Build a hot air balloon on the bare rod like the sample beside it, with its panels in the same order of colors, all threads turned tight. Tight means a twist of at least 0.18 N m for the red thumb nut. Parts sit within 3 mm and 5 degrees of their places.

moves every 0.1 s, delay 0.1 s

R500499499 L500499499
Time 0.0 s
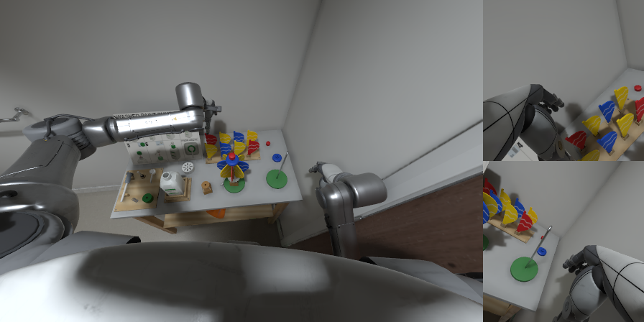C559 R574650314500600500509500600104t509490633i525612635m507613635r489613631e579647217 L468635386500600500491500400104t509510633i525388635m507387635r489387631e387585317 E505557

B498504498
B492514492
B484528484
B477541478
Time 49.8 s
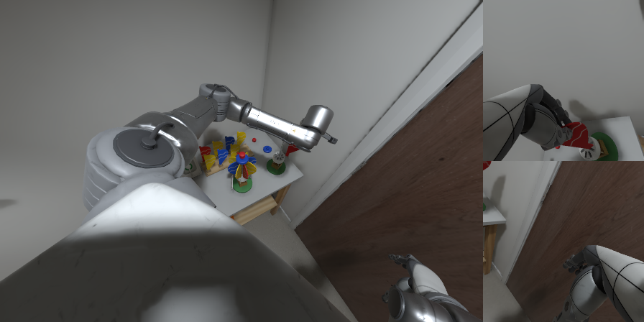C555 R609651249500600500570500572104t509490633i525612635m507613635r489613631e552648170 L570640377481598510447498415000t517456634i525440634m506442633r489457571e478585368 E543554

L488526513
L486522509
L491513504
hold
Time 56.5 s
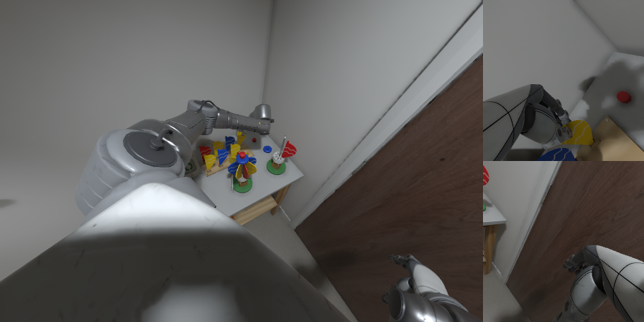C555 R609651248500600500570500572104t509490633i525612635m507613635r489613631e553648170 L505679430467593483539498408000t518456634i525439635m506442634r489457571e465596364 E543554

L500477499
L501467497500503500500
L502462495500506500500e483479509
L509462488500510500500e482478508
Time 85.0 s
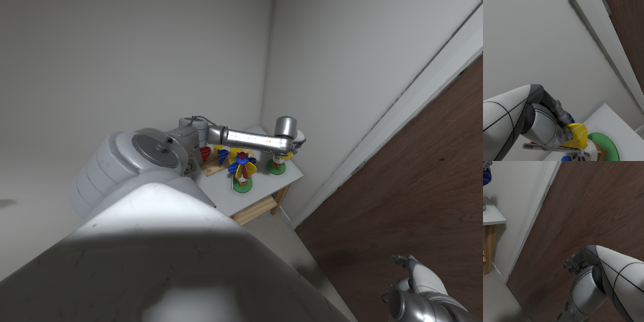C555 R609651249500600500570500572104t509490633i525612635m507613635r489613631e552648170 L563659379489598517410498455001t517459635i525441635m507442633r489457571e457608357 E543554

L500495498t500499500i500498500m500499500
L500488498t500501500m500499500
L501480497t500502500i500497500m500497500
L501470496500502500500t499508499i500493500m500493500
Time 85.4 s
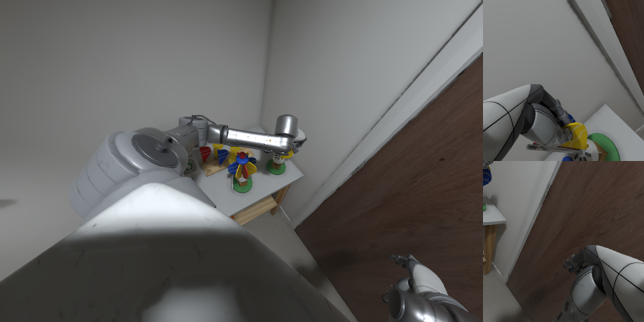C555 R609651249500600500570500572104t509490633i525612635m507613635r489613631e552648170 L563657379489598517410498456003t517459635i525438635m507440633r489457571e457607357 E543554

L500463495500504500500m500493501
L495463497499507499500t499506500i501496501m500495502e492476514
L487469501498510499500
L474481508498514499500i501500500m500499501
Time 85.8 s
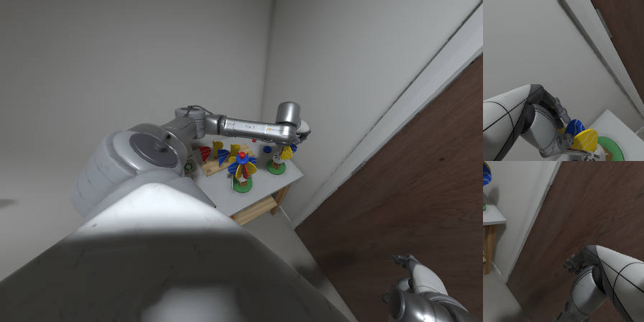C555 R609651249500600500570500572104t509490633i525612635m507613635r489613631e552648170 L563644378491598518408498460017t516466634i525432635m507433634r489457571e456601361 E543554

L461492514497518499500
L447499519496525499500
L439499523495531499500
L437499525494534500500
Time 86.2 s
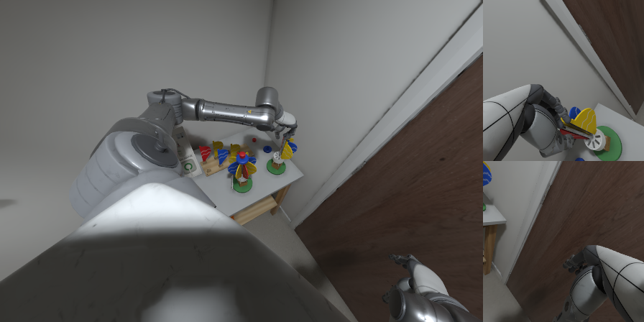C555 R609651249500600500570500572104t509490633i525612635m507613635r489613631e552648170 L549640383496599516401498485019t516467634i526432635m507432635r489457571e438587364 E543554

L440499525494534500500
L442500524494534500500
L442503523494536501500
L442508523494537502500
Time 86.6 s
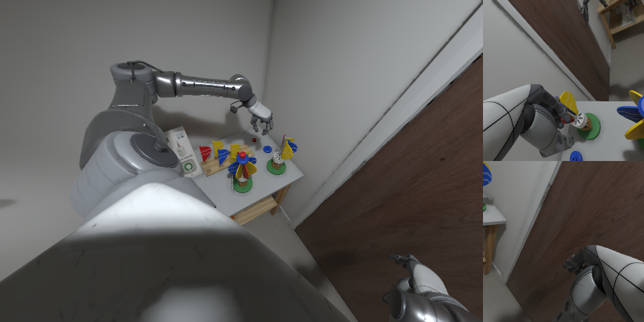C555 R610651249500600500570500572104t509490633i525612635m507613635r489613631e553648170 L522640394502600508408499538019t516467634i526432635m507432635r489457571e424567365 E543554

L443516522494536502500
L451529518494533503500
L463541513496530504500
L475551508497526504500
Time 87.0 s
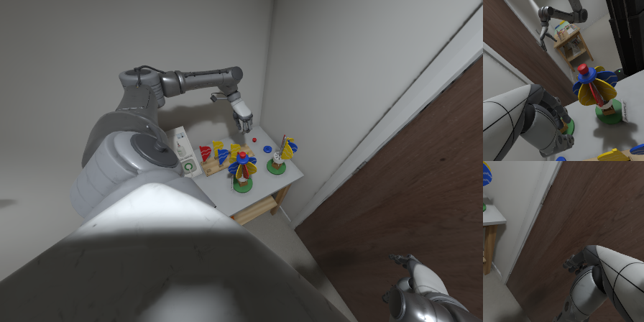C555 R610650249500600500570500572104t509490633i525612635m507613635r489613631e553648170 L503647402503600501432501574019t516467634i526432635m507432635r489457571e428571365 E543554

L485554505498522504500
L491550501499516504500
L496541499500509503500
L498532498
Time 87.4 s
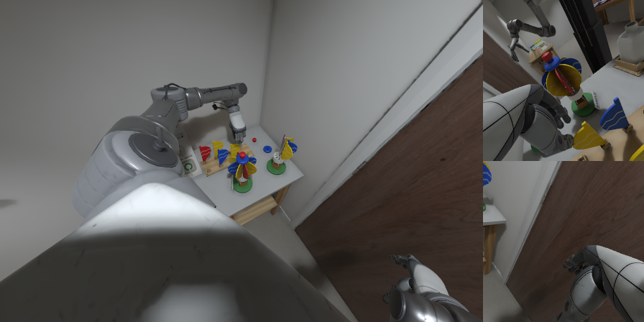C555 R609651248500600500570500572104t509490633i525612635m507613635r489613631e553648170 L495669405499600497459502591019t516467634i526432635m507432635r489457571e442585366 E543554

L499527498
L500518498
hold
L500500499
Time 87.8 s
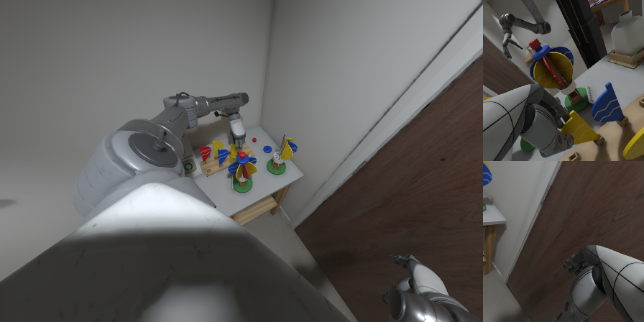C555 R609650248500600500570500572104t509490633i525612635m507613635r489613631e553648170 L495679405498600497461502592019t516467634i526432635m507432635r489457571e450592365 E543554

hold
Lt500499500i499501500m500501500
L500499498t501493500i500504500m500505499
hold
Lt501492500i500504500m500505499
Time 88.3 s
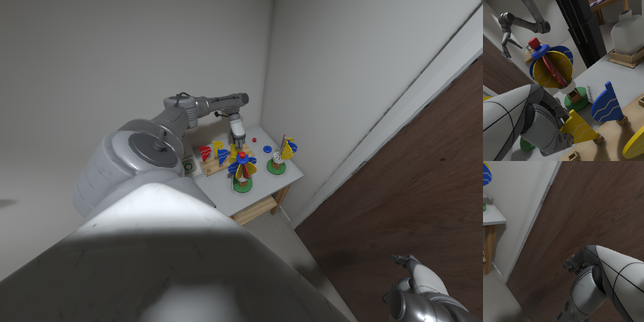C555 R609650248500600500570500572104t509490633i525612635m507613635r489613631e553648170 L495679405498600497461502592013t516464634i525434635m507435635r489457571e450592365 E543554

Lt502491499i500504500m499505499
Li499505499m499505499
Li499506498m500506498
Lt501495498i499507497m500506497
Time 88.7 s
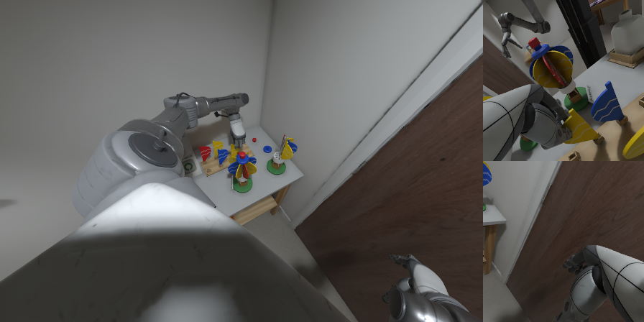C555 R609650248500600500570500572104t509490633i525612635m507613635r489613631e553648170 L495679405498600497461502592001t517456634i525438635m506440634r489457571e450592365 E543554

Lt501493497i499507497m500507496
Lt502491497m500507496
Lt502488496i499505499
Lt503485495i499504500m499506497
Lt503484494i499503500
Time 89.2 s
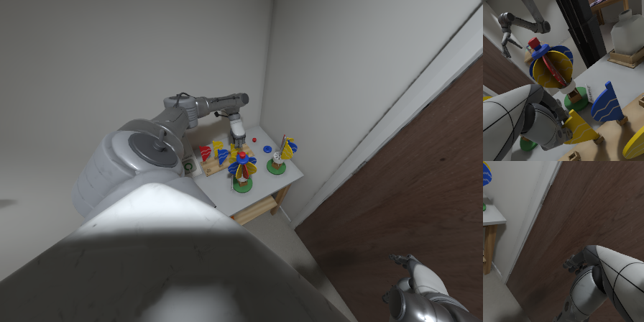C555 R609650248500600500570500572104t509490633i525612635m507613635r489613631e553648170 L495679405498600497461502592000t517457634i525440634m507442633r489457571e450592365 E543554

hold
L500492498e499494503
L500481498
L500468499500497500500
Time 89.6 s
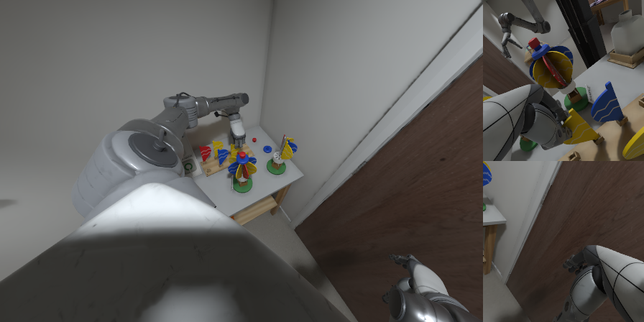C555 R609650248500600500570500572104t509490633i525612635m507613635r489613631e553648170 L495679405498600497461502592000t518456634i525439635m506441633r489457571e450591365 E543554

L501460499500493499500
L506459501500486499500
L515462503500479499500
L526469505500472500500
